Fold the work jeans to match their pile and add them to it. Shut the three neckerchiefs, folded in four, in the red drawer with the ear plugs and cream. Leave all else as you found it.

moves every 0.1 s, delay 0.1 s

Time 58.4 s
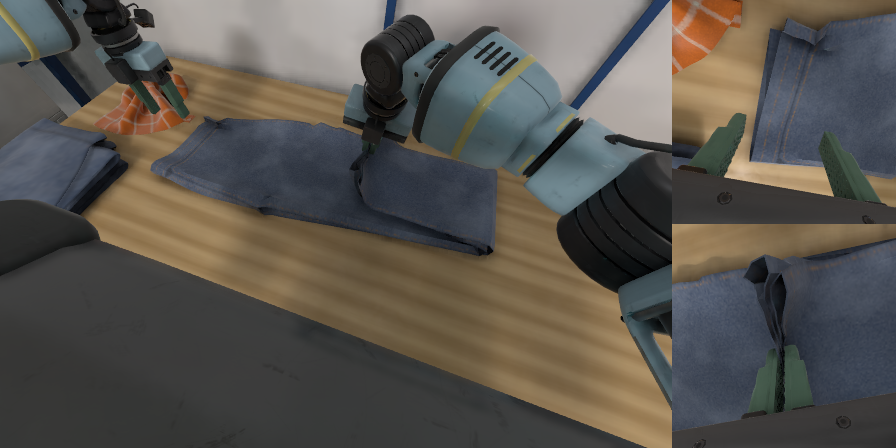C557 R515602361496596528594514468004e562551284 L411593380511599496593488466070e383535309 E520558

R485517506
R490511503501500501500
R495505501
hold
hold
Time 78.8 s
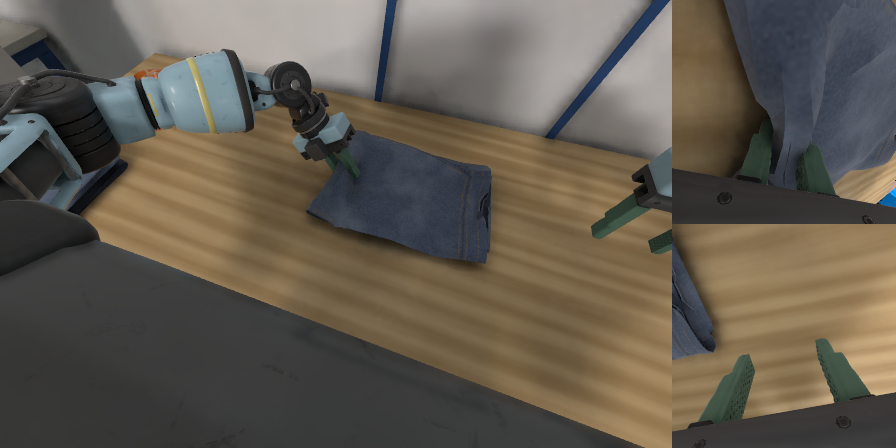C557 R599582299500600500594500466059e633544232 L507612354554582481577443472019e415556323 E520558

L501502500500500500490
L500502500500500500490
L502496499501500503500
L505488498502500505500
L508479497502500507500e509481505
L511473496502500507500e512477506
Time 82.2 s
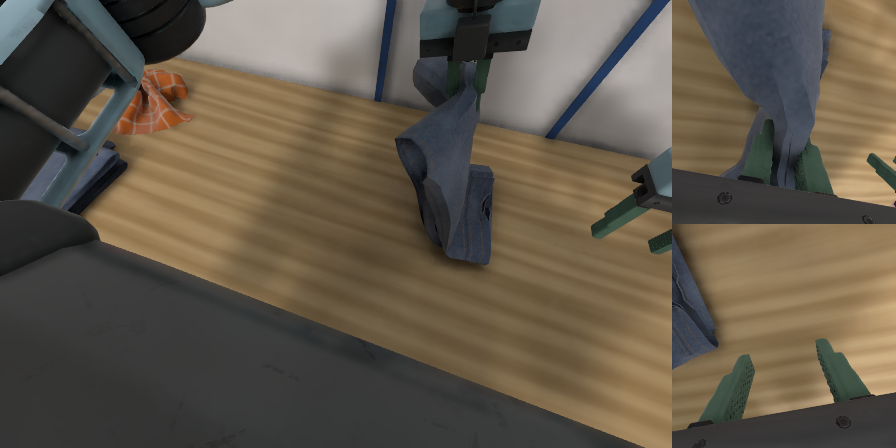C557 R599582299500600500594500466059e632544232 L546557340523597498591478466018e460516321 E520558

L509462493505496503500
L503461494506493502500
L498460494506490501500e502473488
L495460493505487500500e498472488
L492461491505486499500e494473489
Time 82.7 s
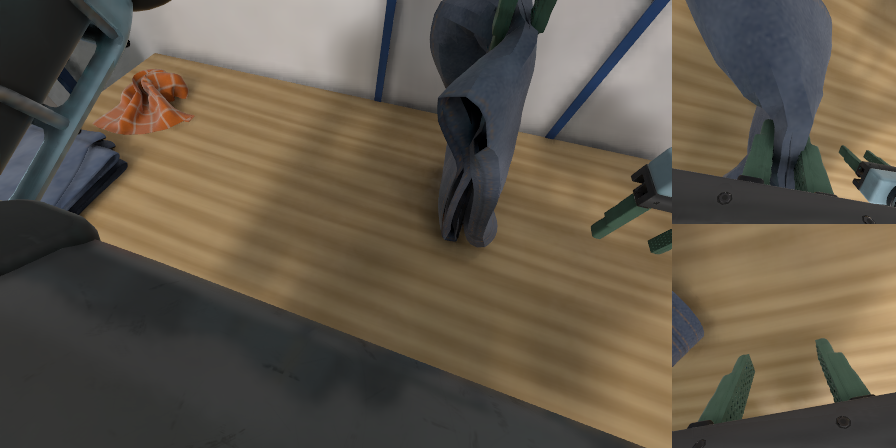C557 R599583299500600500594500466059e632544232 L547537336519598510596484479018e465503314 E520558

L491463490505487499500e493476489
L490468490504489499500e493479490
L491474492503491499500e494483492
L493481495503493500500e495489494
L494486497502495500500e497491495
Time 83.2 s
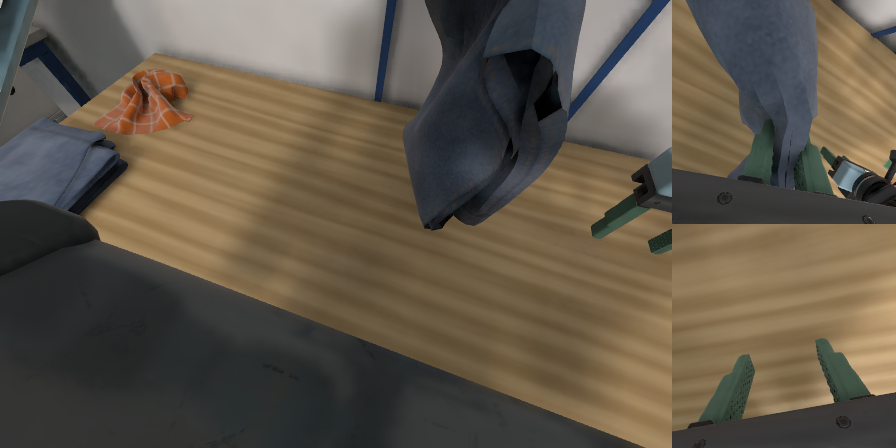C557 R599582299500600500594500466059e633544232 L543522332517596520598483496018e461493310 E520558

L497492498e498495497
L499496499501499500500e499498499
Le500499499
hold
hold
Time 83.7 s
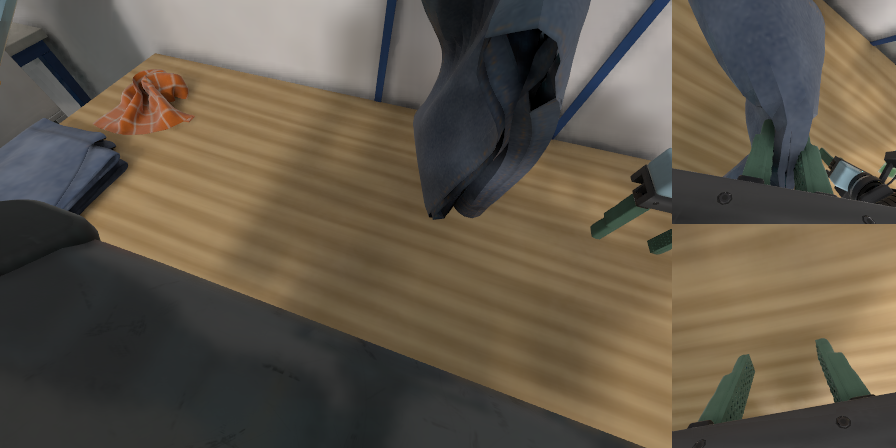C557 R599583299500600500594500466059e632544232 L542520331517596521599483498017e461492309 E520558

hold
hold
hold
hold
hold
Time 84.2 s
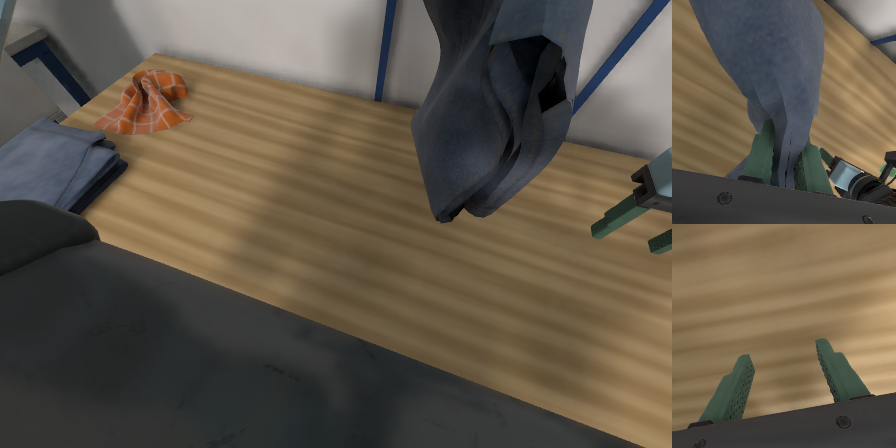C557 R599583299500600500594500466059e632544232 L542520331517596521599483498017e461492309 E520558

L499498500
B499502502
B498506505
B498511508
B497516511
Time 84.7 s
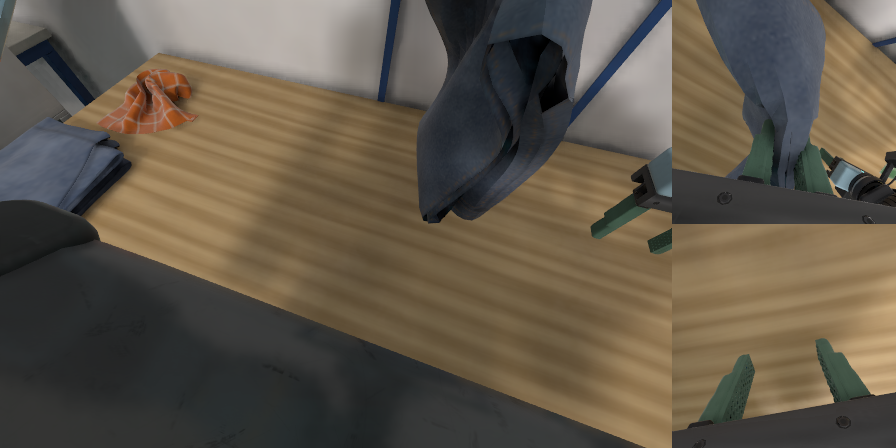C557 R599583299500600500594500466059e632544232 L542520331517596521599483498017e460492309 E520558

B496520514
B495523517
B494526520
L499498499 B493529522
B492532523
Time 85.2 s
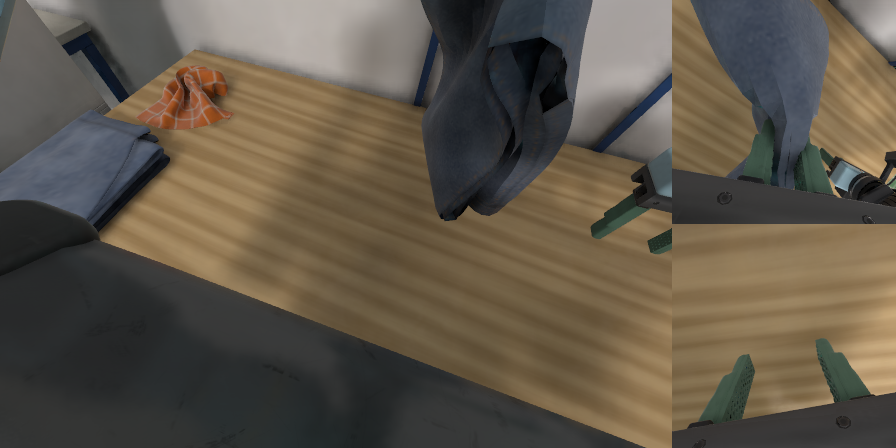C557 R599583299500600500594500466059e632544232 L542520331517596521599483498017e461492309 E520558

B491534525
B491536527
B491536528
B491537527
B491537528
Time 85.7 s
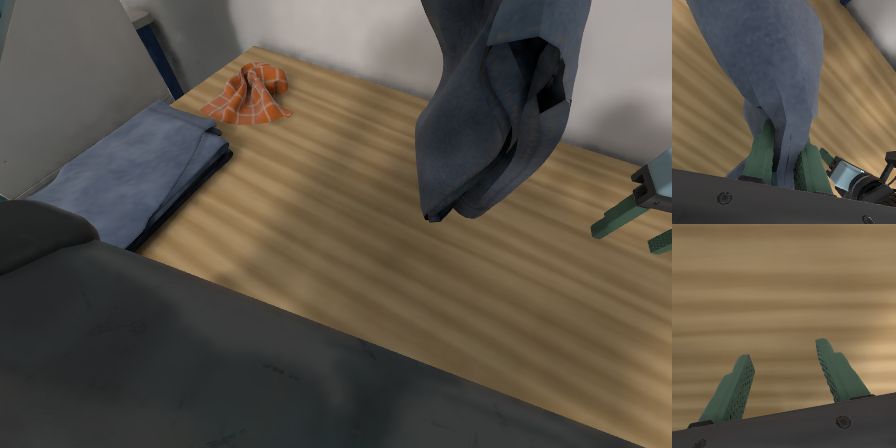C557 R599583299500600500594500466059e632544232 L542520331517596521599483498017e461492309 E520558

B492536527
B492535527
B492534525
B492532524
B493529522
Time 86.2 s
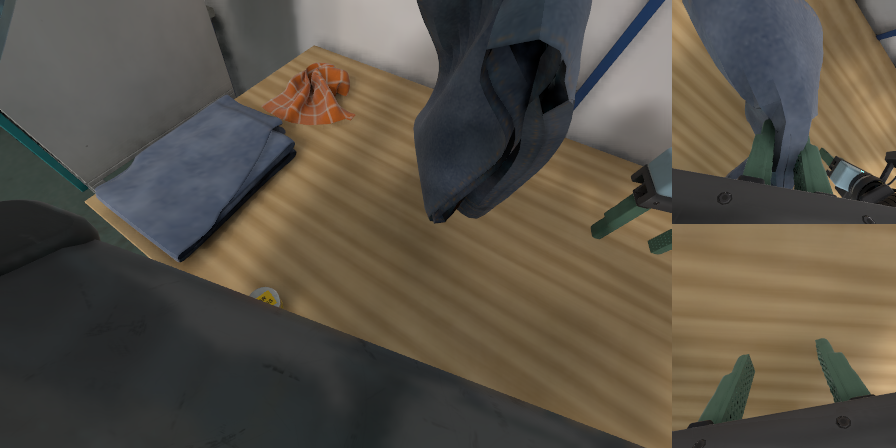C557 R599583299500600500594500466059e633544232 L542520331517596521599483498017e461492309 E520558

B494526520
B495523517
B496519514
B497515511
B497510507
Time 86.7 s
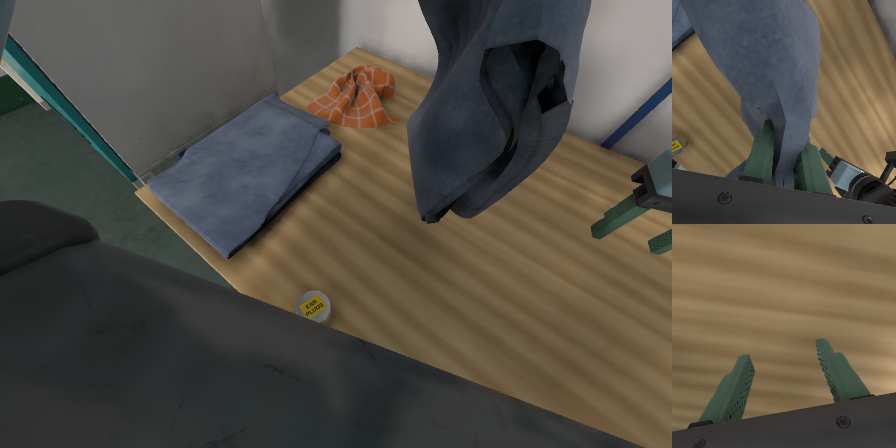C557 R599582299500600500594499466059e633544232 L542520331517596521599483498017e461492309 E520558

B498506504
hold
hold
hold
hold
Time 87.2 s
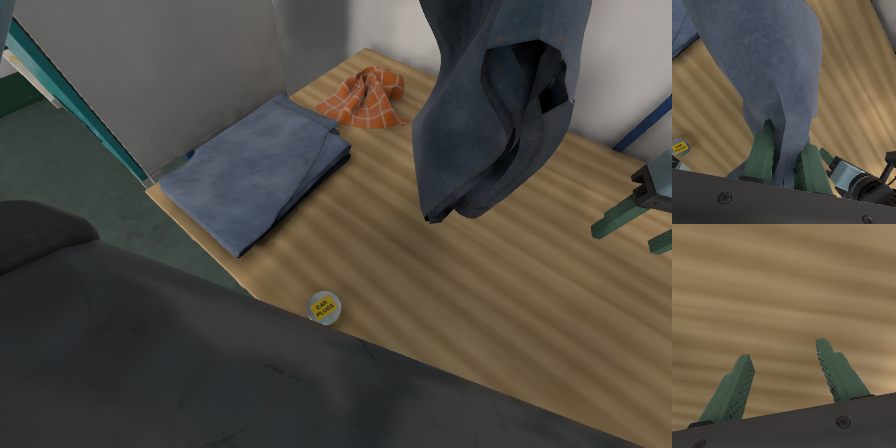C557 R599583299500600500594500466059e632544232 L542520331517596521599483498017e461492309 E520558

hold
hold
hold
hold
hold
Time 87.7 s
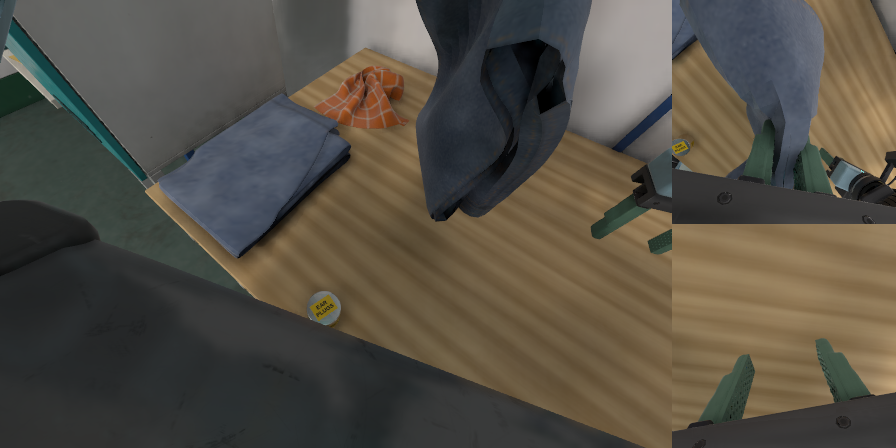C557 R599583299500600500594500466059e632544232 L542520331517596521599483498017e461492309 E520558

hold
hold
hold
hold
hold
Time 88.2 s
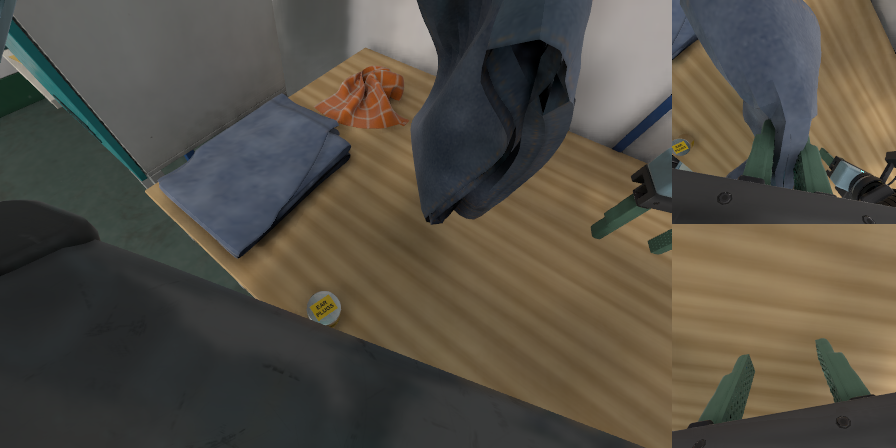C557 R599583299500600500594500466059e632544232 L542520331517596521599483498017e461492309 E520558

hold
hold
hold
hold
hold
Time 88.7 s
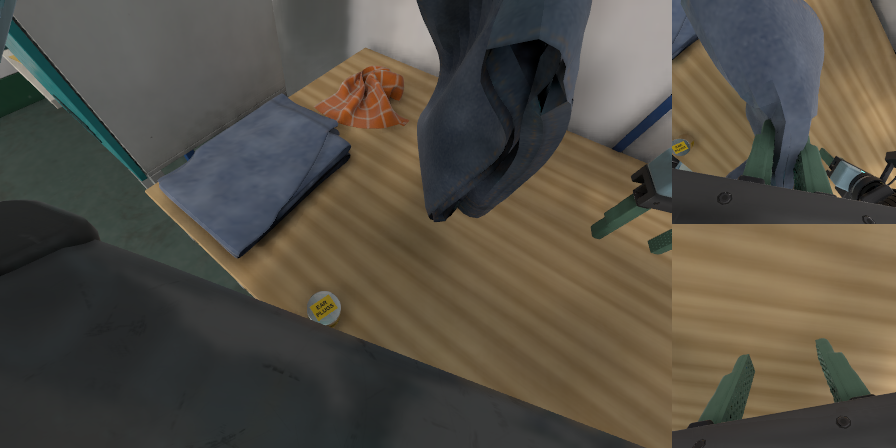C557 R599583299500600500594500466059e632544232 L542520331517596521599483498017e461492309 E520558

hold
hold
hold
hold
hold
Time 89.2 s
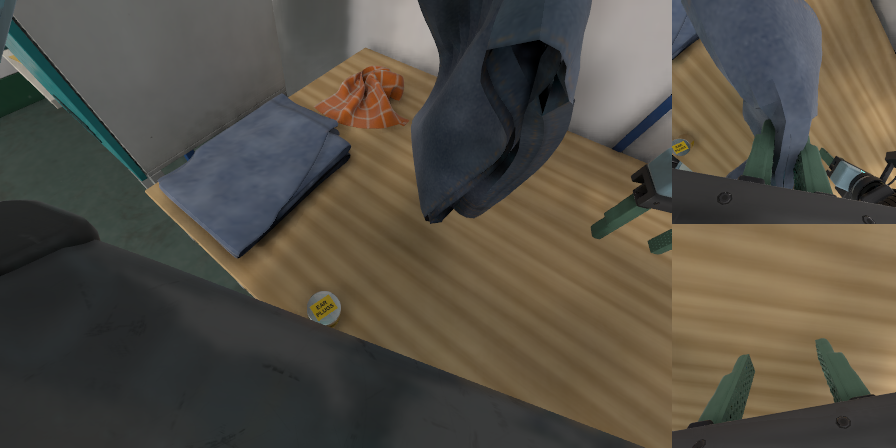C557 R599583299500600500594500466059e632544232 L542520331517596521599483498017e461492309 E520558

hold
hold
hold
hold
hold
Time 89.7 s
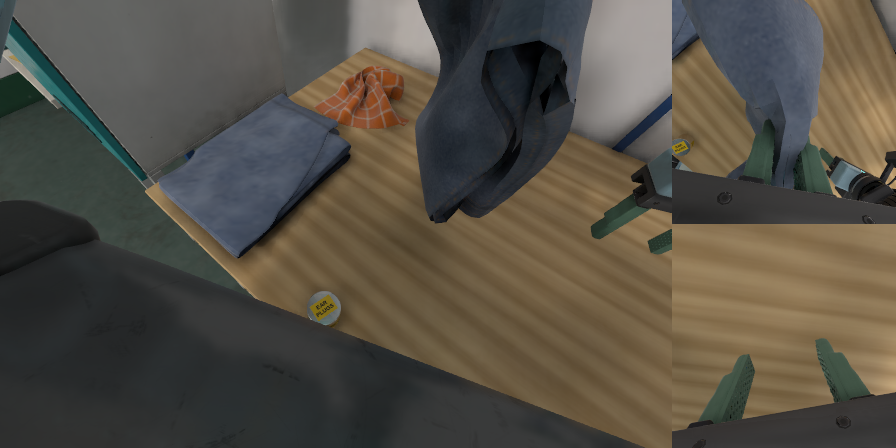C557 R599583299500600500594500466059e632544232 L542520331517596521599483498017e461492309 E520558

hold
hold
hold
hold
hold
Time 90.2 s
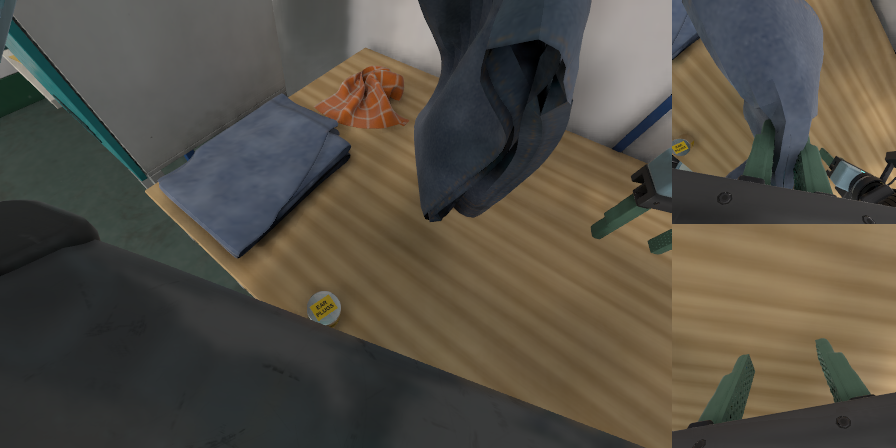C557 R599583299500600500594500466059e632544232 L542520331517596521599483498017e461492309 E520558

hold
hold
hold
hold
hold
hold
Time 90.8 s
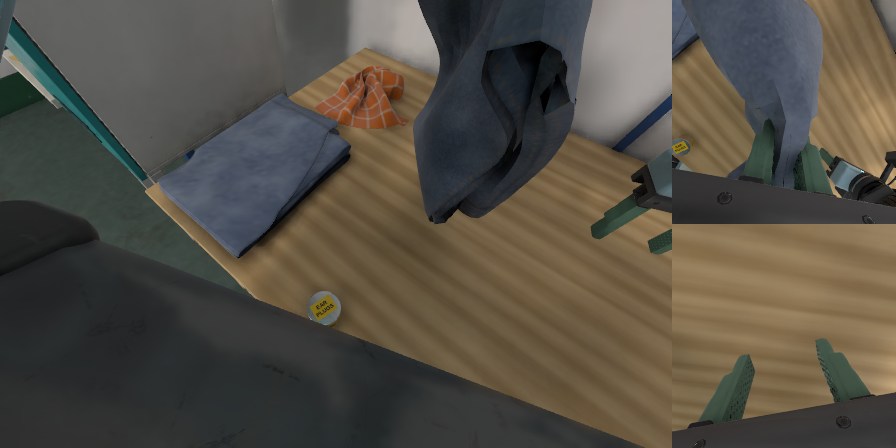C557 R599583299500600500594500466059e632544232 L542520331517596521599483498017e461492309 E520558

hold
hold
hold
hold
L494497506500497499500
L487497514500494498500
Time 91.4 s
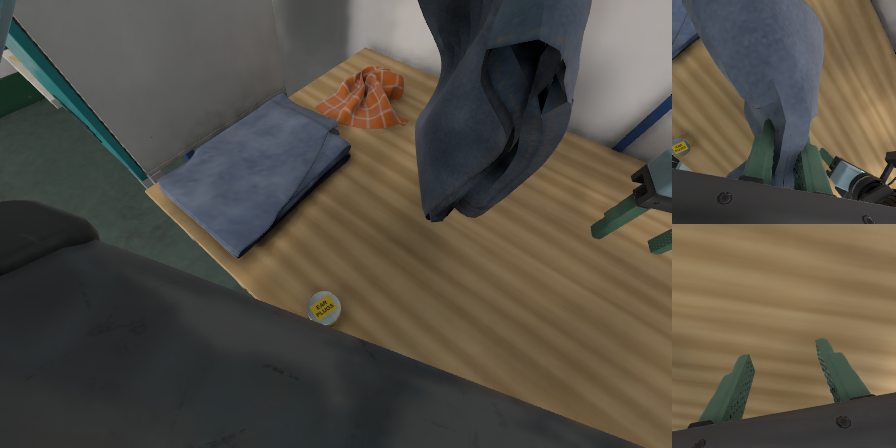C557 R599583299500600500594500466059e632544232 L541520332517596521599483499017e460492310 E520558

L480497522500491498500
L476496527500490498500
L475495529500489498500
L474496529501488497500
L475497529501488497500
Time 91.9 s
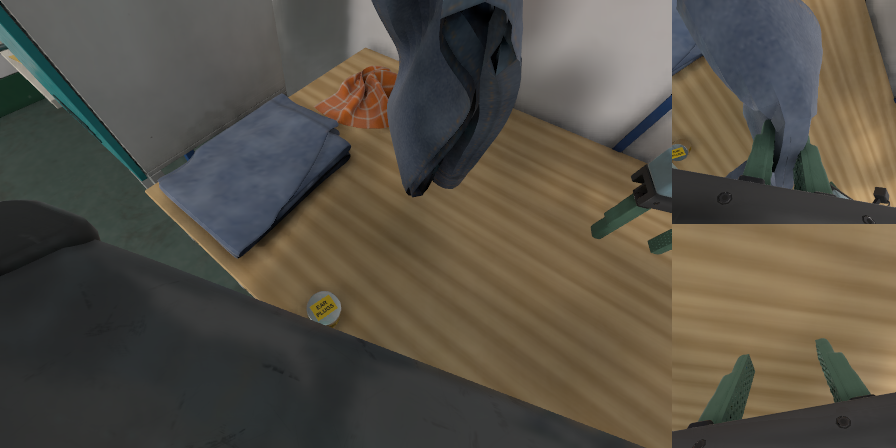C557 R599583299500600500594500466059e632544232 L529519346517596524596479518017e450493313 E520558

L475497529500488497500
L476497528500488497500
L476497528500488497500
L476497529500489497500
L475498529500489497500
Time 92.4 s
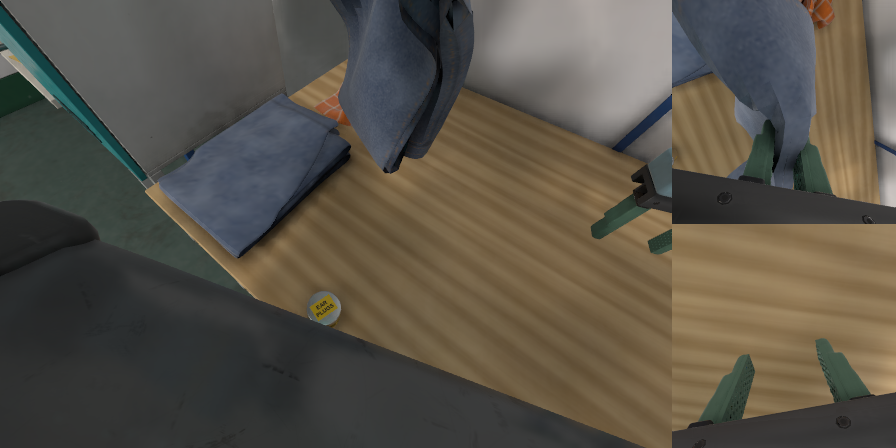C557 R599583299500600500594500466059e632544232 L515519362517595526589474538017e443496316 E520558

L475498529500489495500
L477498528500489494500
L476499528500490494500
L476499528500490494500
L476499529500489493500
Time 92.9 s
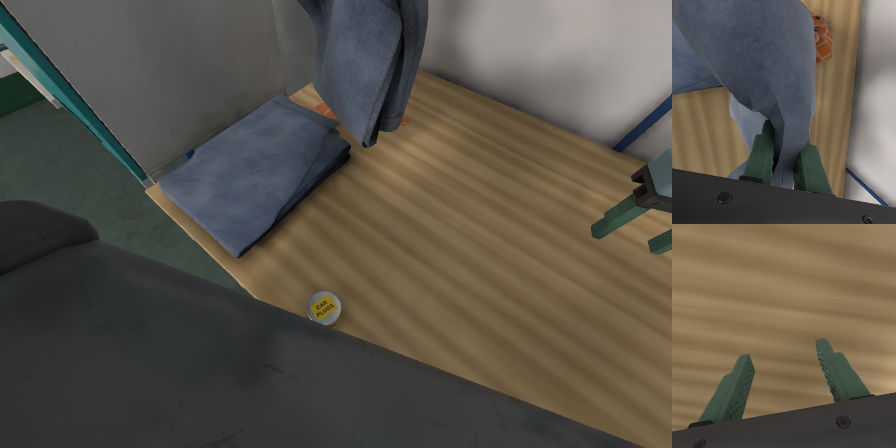C557 R599583299500600500594500466059e632544232 L502520378521594528577467554017e436499318 E520558

L477500529500490493500
L479501526501491494500
L482500523501491494500
L484499519500492495500
L488499515500494496500
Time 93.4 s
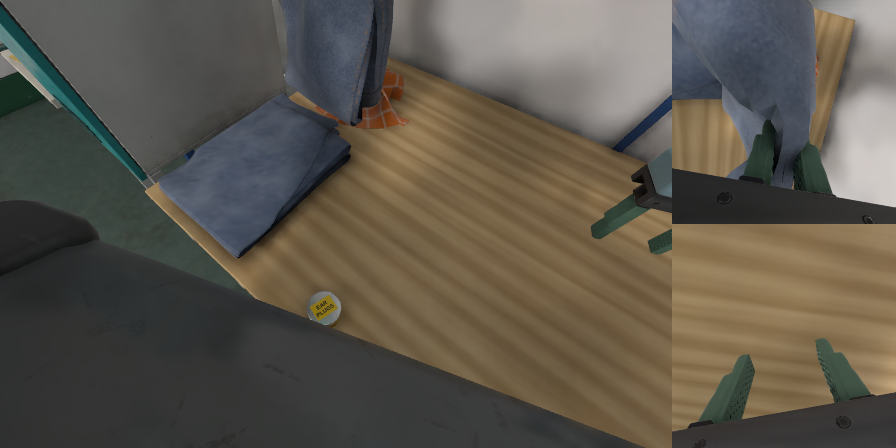C557 R599583299500600500594500466059e633544232 L490521392526591532563459566016e433502319 E520558

L492499511500495497500
L494499508500496497500
L496498504
hold
hold
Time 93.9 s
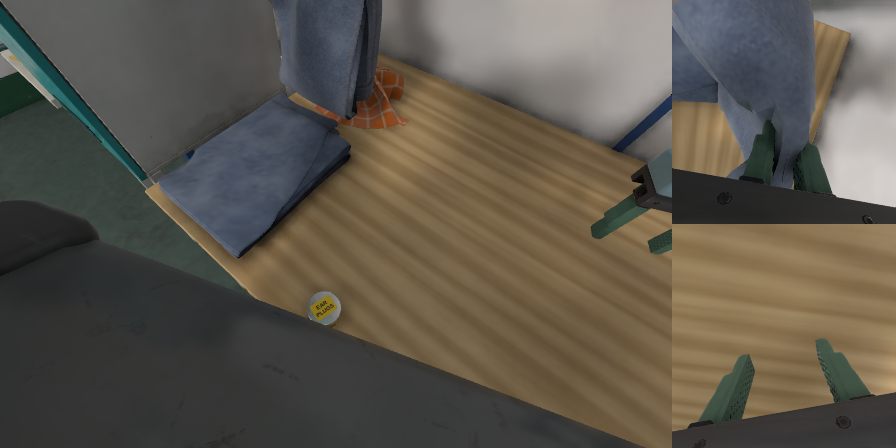C557 R599583299500600500594500466059e633544232 L487521396527591532558458569016e433503320 E520558

hold
hold
hold
L501497499
hold
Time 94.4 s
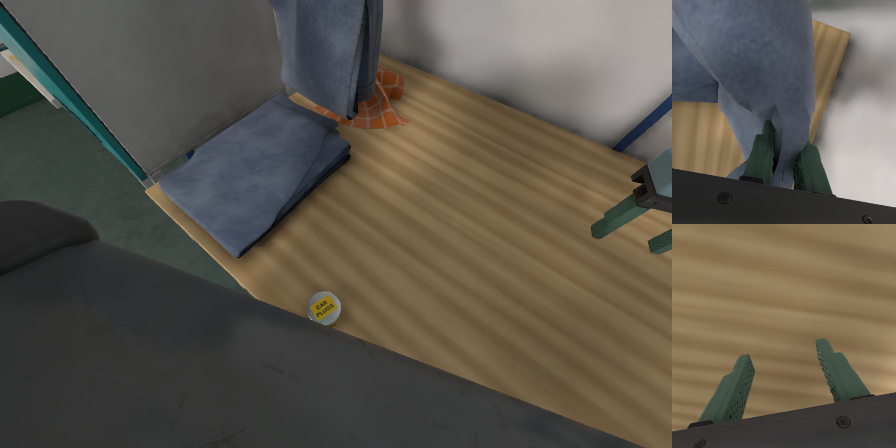C557 R599583299500600500594500466059e633544232 L488521396527591532558458569016e434503320 E520558

hold
hold
hold
hold
hold
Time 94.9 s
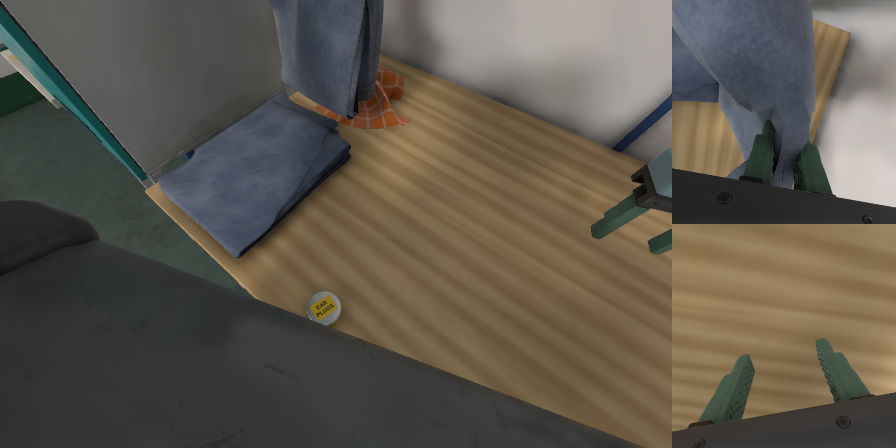C557 R599583299500600500594500466059e633544232 L488521396527591532558458569016e434503320 E520558

hold
hold
hold
hold
hold
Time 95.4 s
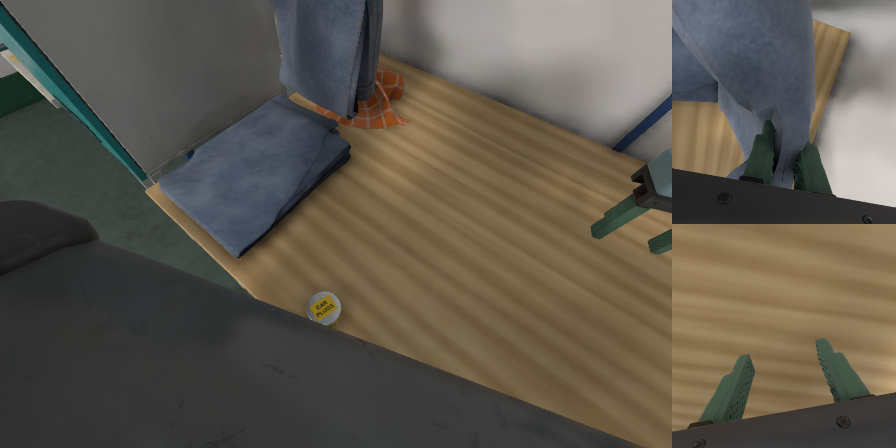C557 R599583299500600500594500466059e632544232 L488521396527591532558458569016e434503320 E520558

hold
hold
hold
hold
L500506498500499500500
L499514496499499501500
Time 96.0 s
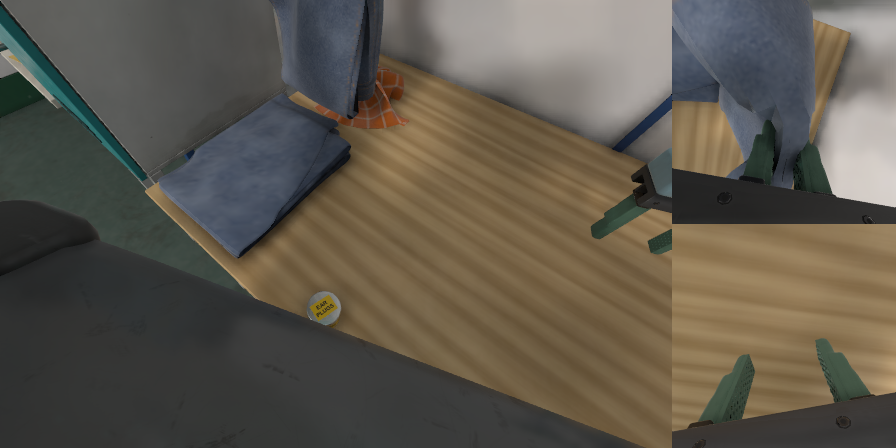C557 R599583299500600500594500466059e632544232 L488522395527591532558458569016e433504320 E520558

L497521494498500501500
L494524491497500501500
L491525488497499502500e479507501
L488522486497499502500e477505499
L486519483497500501500e475507499
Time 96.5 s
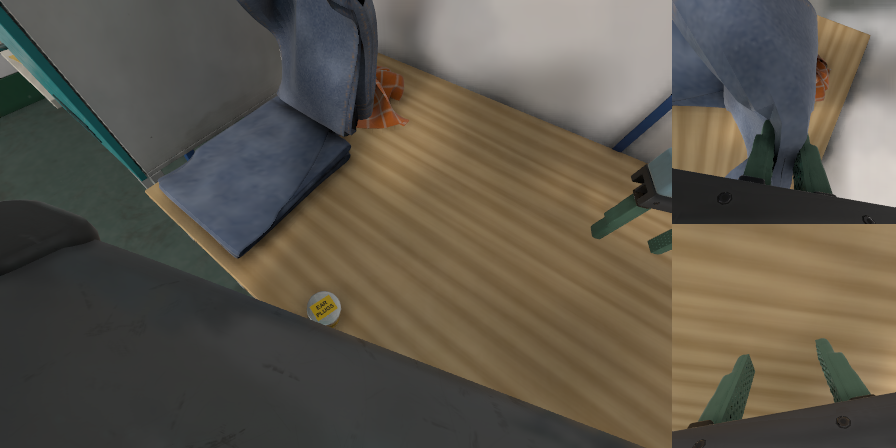C557 R599583299500600500594500466059e633544232 L485535391523593528560463571016e422508321 E520558

L484518482498500501500e473506497
L483517481498500502500
L483515480498499502500
L484516481498499501500
L484517482
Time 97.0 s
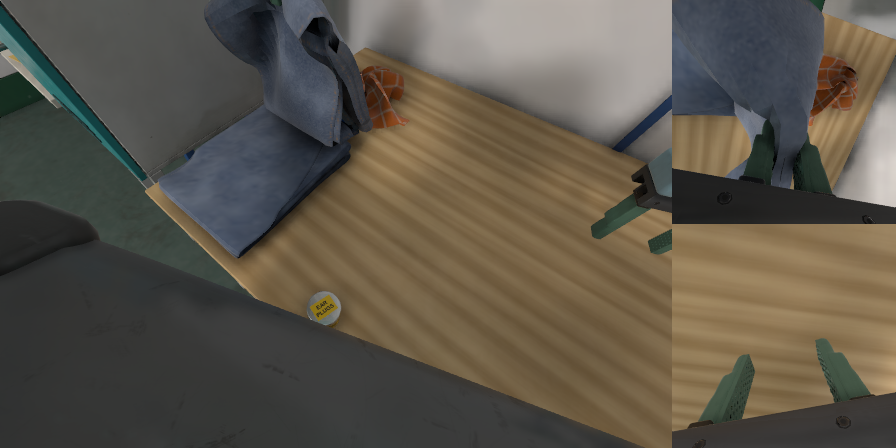C557 R599582299500600500594500466059e633544232 L476545381521594525560467573016e407512318 E520558

L484517482499500500500
L484516481
L484516481
L484516481
L484516482
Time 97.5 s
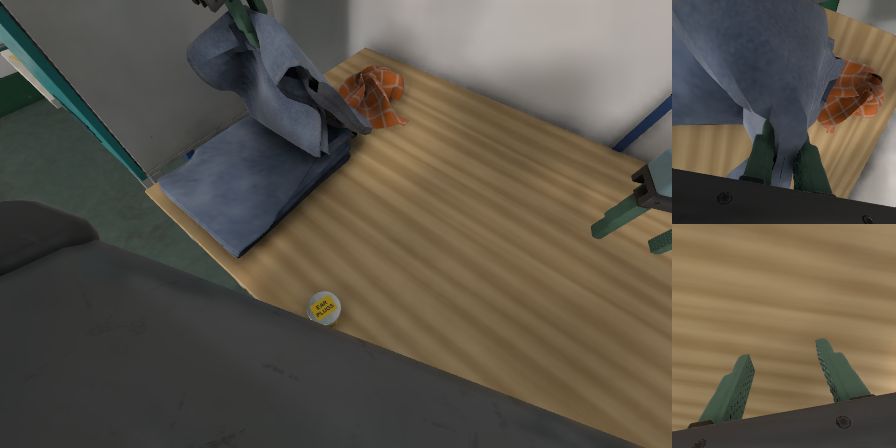C557 R599582299500600500594500466059e632544232 L468555371521595525561468573016e394518313 E520558

L484516482
L486514484
L488512486
L490509489499500501500
L493506492
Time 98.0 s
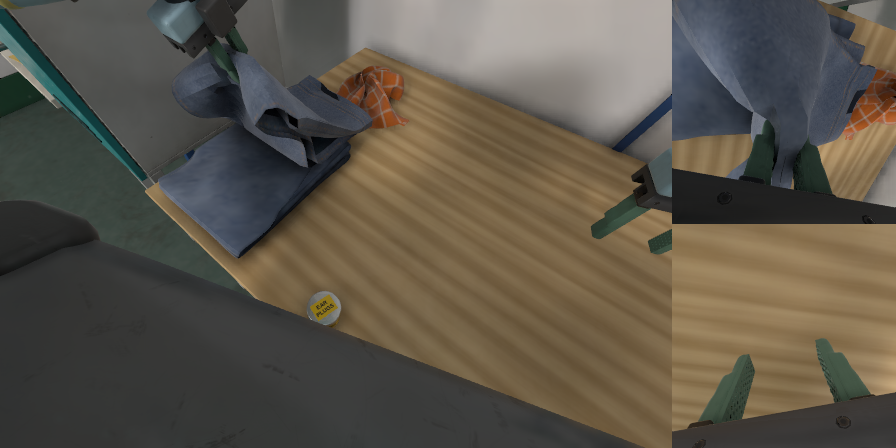C557 R599582299500600500594500466059e633544232 L460564362521595525561468573016e385523308 E520558

hold
L499500499
hold
hold
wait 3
L496504495500499500500
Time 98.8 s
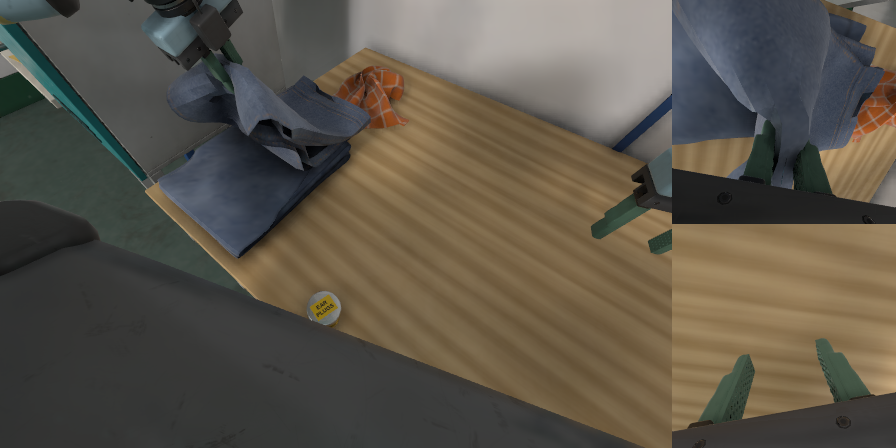C557 R599582299500600500594500466059e632544232 L459565361520595524561469573016e384523308 E520558

L492510491501499499500
L488515487503499498500
L486518484503500498500
L485520484503500497500
L485521484503499497500
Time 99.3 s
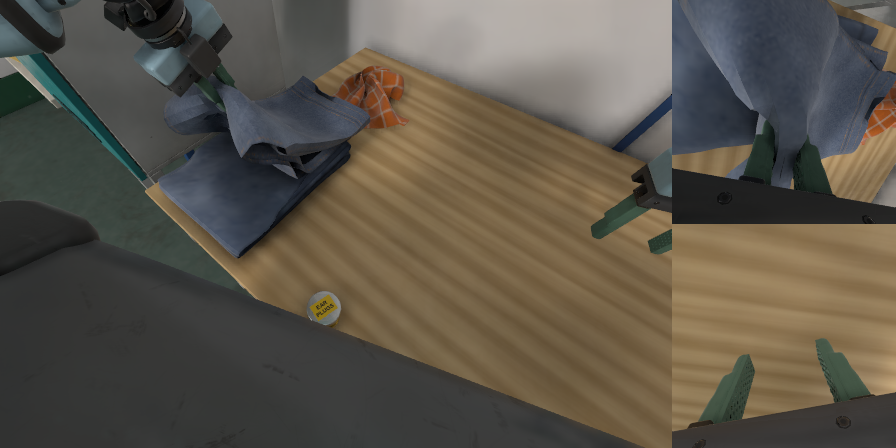C557 R599582299500600500594500466059e633544232 L454573355523593528560464571016e374529300 E520558

L486522484503499497500
L487522485504500497500
L487523486504500497500
L487524486504499497500
L488524487504499496500
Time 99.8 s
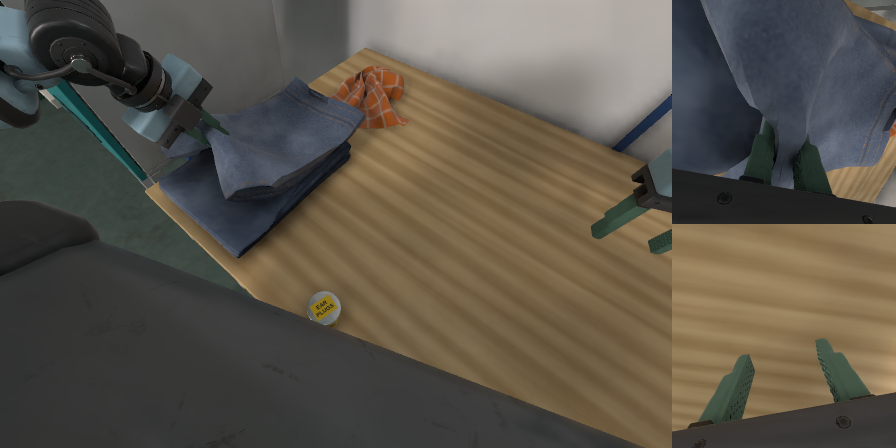C557 R599582299500600500594500466059e632544232 L447586347529589534558455568016e365536287 E520558

L489524487504500496500
L491522489504500497500
L492519491503499497500
L494514494502499498500
L496511496501500499500
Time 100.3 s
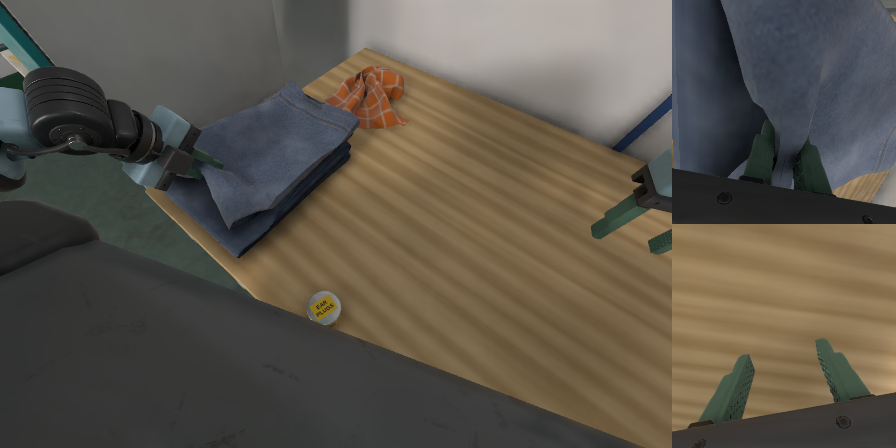C557 R599582299500600500594500466059e632544232 L442597341534585541554447565017e359540277 E520558

hold
L498504498499499500500
L499504499
hold
hold
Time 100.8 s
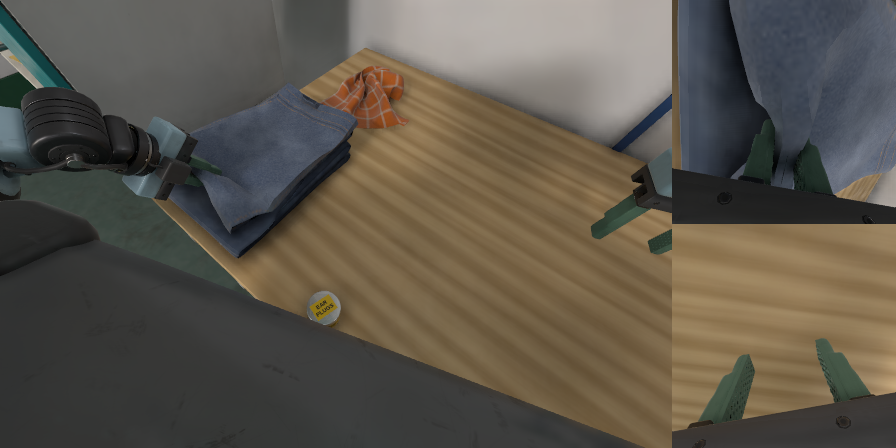C557 R599583299500600500594500466059e632544232 L442598341536583543553444564017e359540276 E520558

hold
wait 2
L500500496497500502540
L500495493496500503540
L499491492496500504540
L496491491495500505500
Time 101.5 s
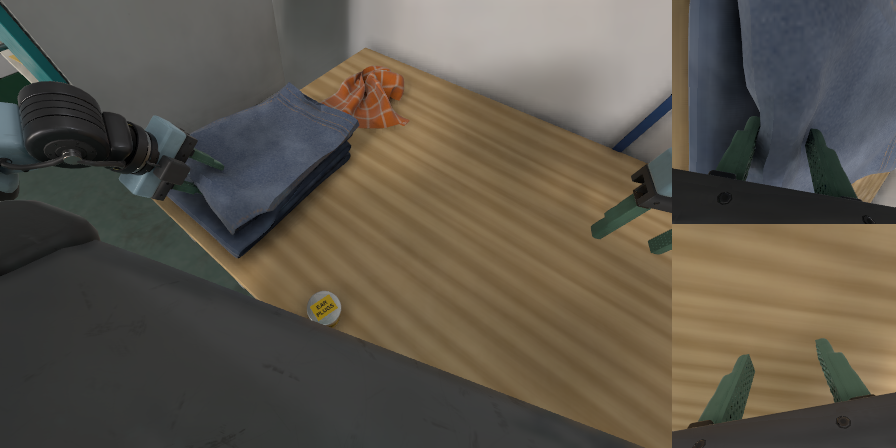C557 R599582299500600500594500466059e633544232 L442596338532586539555449566058e359540276 E520558

L493493490495500504500
L491494490495500504500
L491495489495500503500
L491496489496500503500
L491496489497500503500
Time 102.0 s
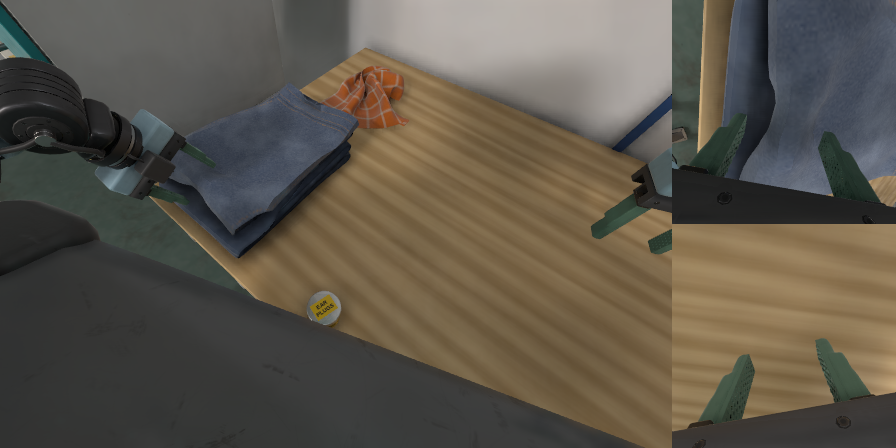C557 R599582299500600500594500466059e632544232 L437593332526591531558459570070e358540274 E520558

L491495489497500503500
L492489490496500503500
L493480491494500504500
L497469491492500507500
L504462492490501509500
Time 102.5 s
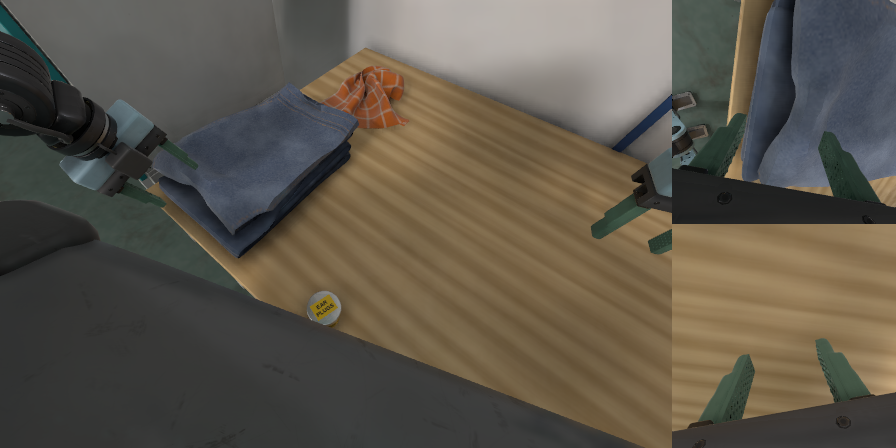C557 R599582299500600500594500466059e633544232 L433584327519596523561471573070e358538274 E520558

L517465495491502508500
Re500501500 L529471498493503506500e525478544
L538479501495504505500
L542483503497503504500
L543488504497503502500
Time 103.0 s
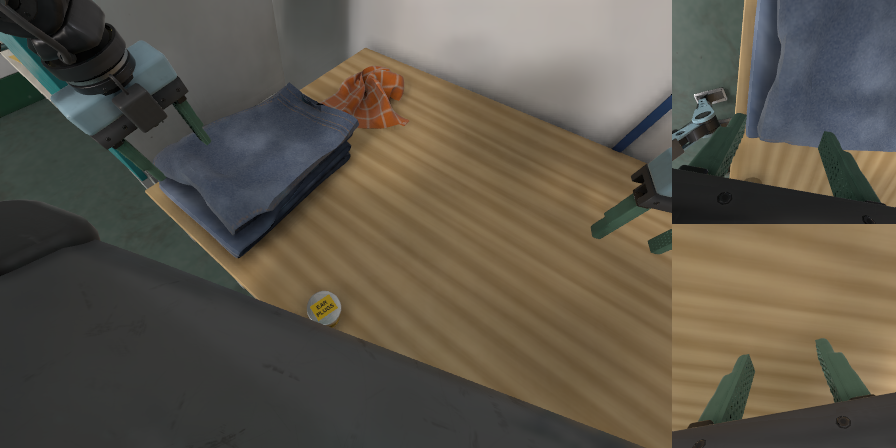C557 R599583299500600500594500466059e632544232 L449570326509599511567486573070e372528297 E520558

L542489504498502502500
L537492503498502502500
L531493503
L522495503499501500500
L514497502e514491507
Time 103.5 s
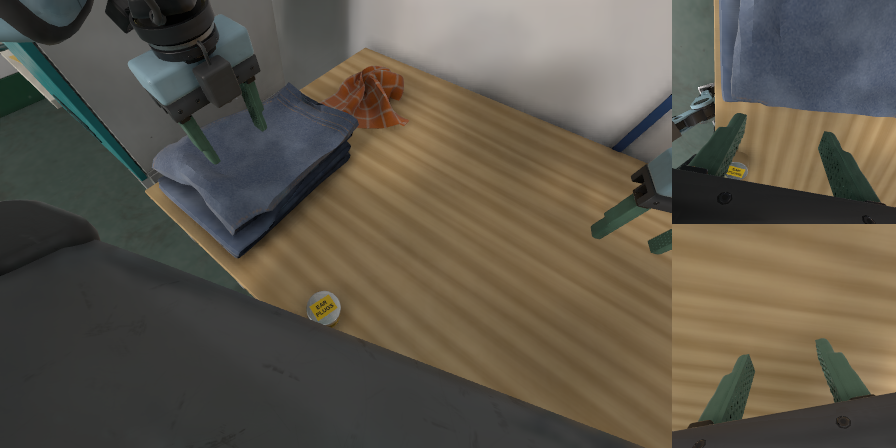C557 R599583299500600500594500466059e632544232 L467565328506600507570491571070e389521311 E520558

L507499501e507495503
Le503498501
L500500500500500500500
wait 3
L499501500
hold
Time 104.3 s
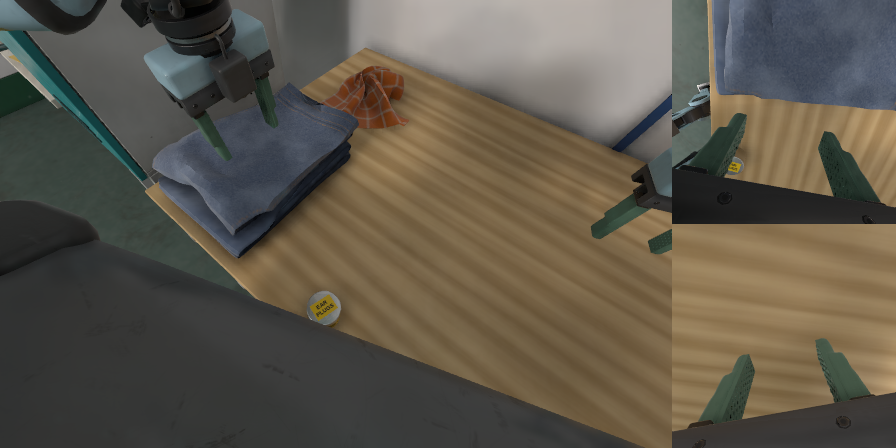C557 R599582299500600500594500466059e632544232 L469565328506600507570491571070e391519312 E520558

hold
hold
L492504504500500500460
L484508507500499500460
L477512509500498500460
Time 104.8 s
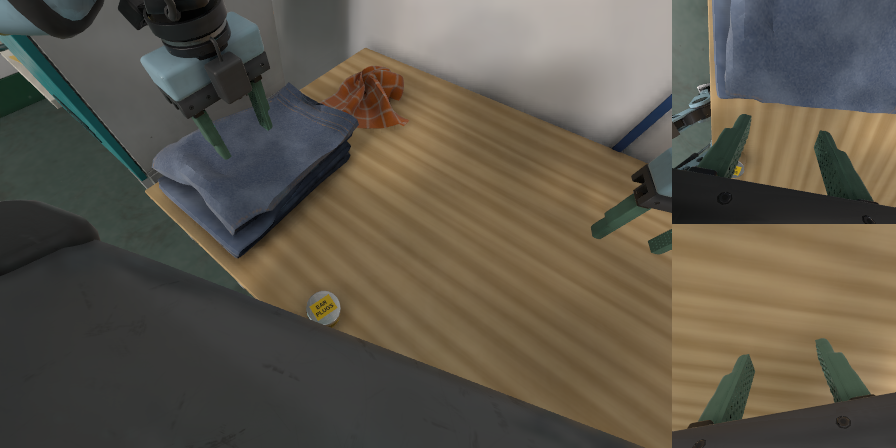C557 R599582299500600500594500466059e632544232 L465567330506600507570491571047e388521310 E520558

L474513510500498500473
L473514510500498500500
L474515510500497500500
L475516510500497500500
L475518509500497500500
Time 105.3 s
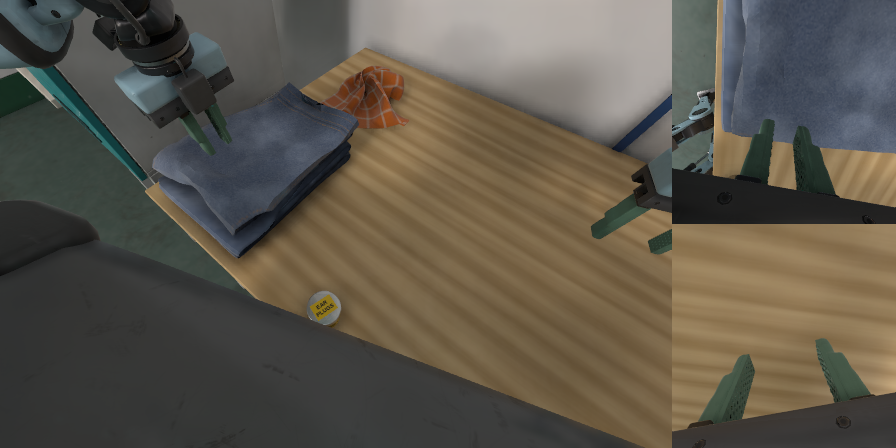C557 R599582299500600500594500466059e632544232 L451575335506600507566491574020e377528303 E520558

L477521507500497500500
L480524505
L484527504500499500500
L488528502
L491525499e494505494
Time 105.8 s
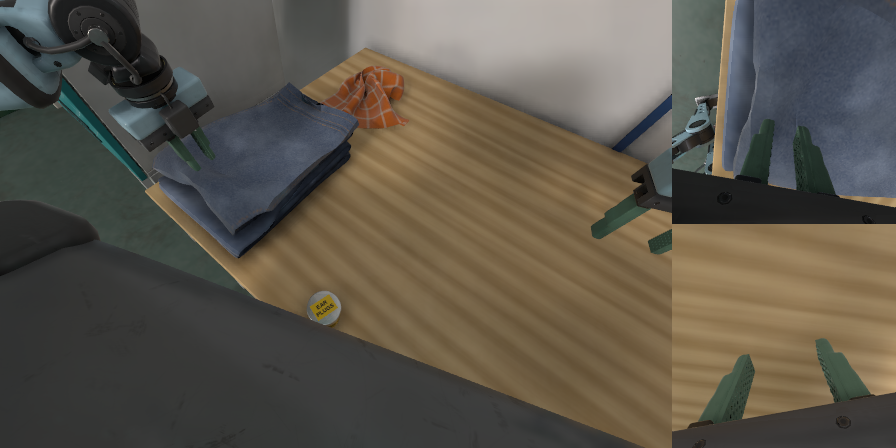C557 R599582299500600500594500466059e632544232 L441588338506600506564491576020e371534297 E520558

L493520497e495502494
L494514496
L495511495
L496507495
L496505495
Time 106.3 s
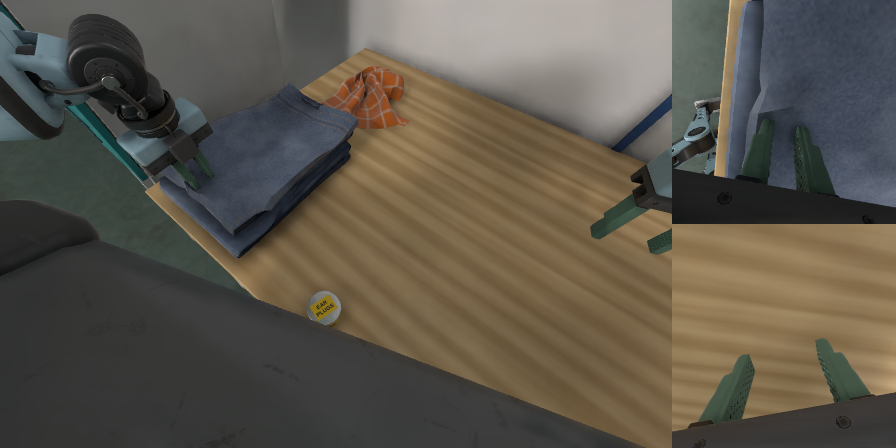C557 R599583299500600500594500466059e632544232 L438596336506600507564491576020e369536294 E520558

L497503497
hold
hold
hold
L500488499500501500530
L501475499500502500500
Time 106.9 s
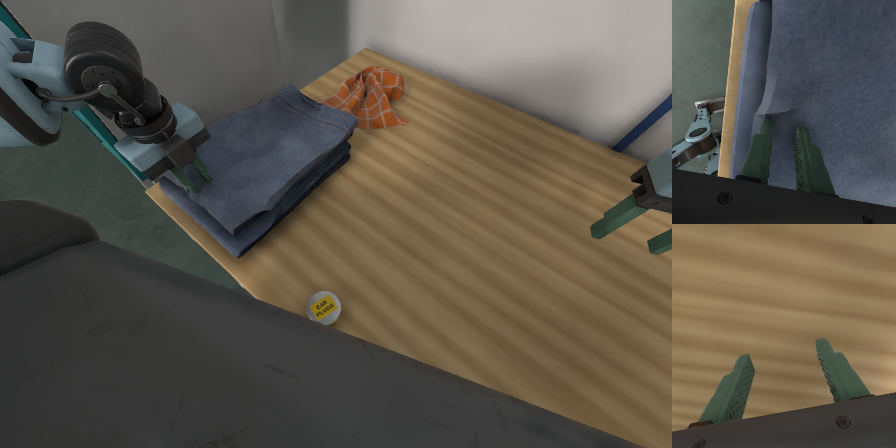C557 R599583299500600500594500466059e632544232 L437595335506600506564491576020e368536293 E520558

L504467498501503500500
L507466498501506501500
L509476499500510501500
L510487501500513501500
L514491503501515501500
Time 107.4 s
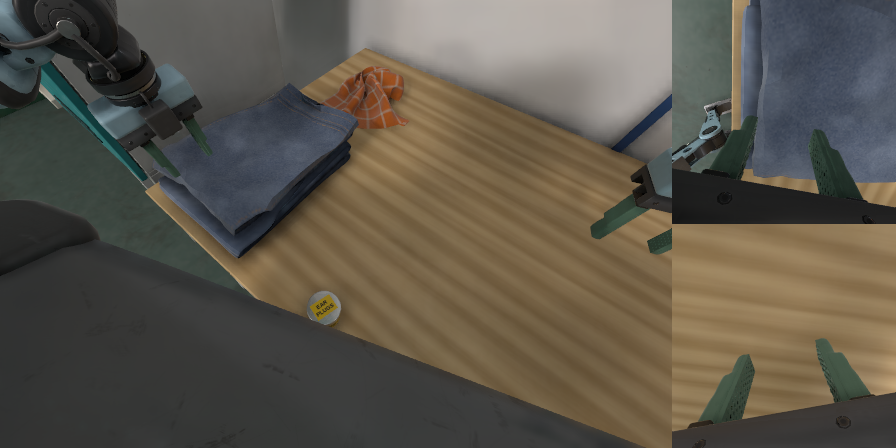C557 R599583299500600500594500466059e632544232 L441581334506600507575491566050e370532295 E520558

L519492505501515501500
L525492506501515501500e519489519
L529492506501515501500e522488521
L532491507501515501500e525488522
L536491509501515501500
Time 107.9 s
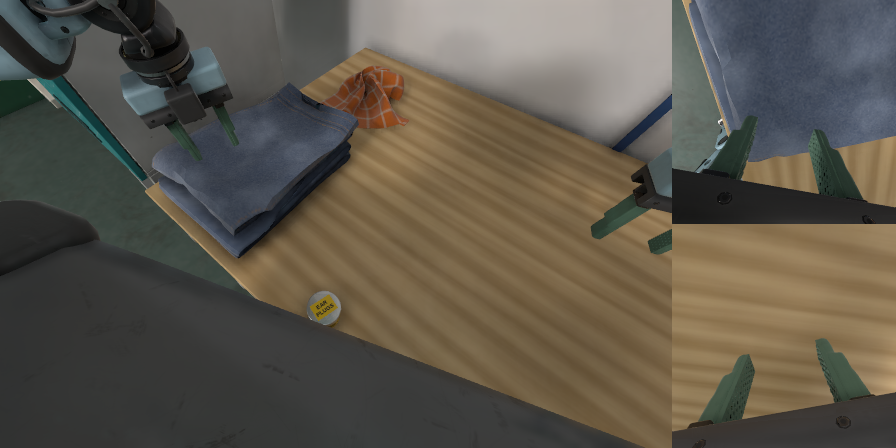C557 R599582299500600500594500466059e632544232 L455576337505600507591492541050e381527306 E520558

L539491510501515501500
L542492510501515500500
L543492511501514500500
L543492511501514501500
L543492510501514501500
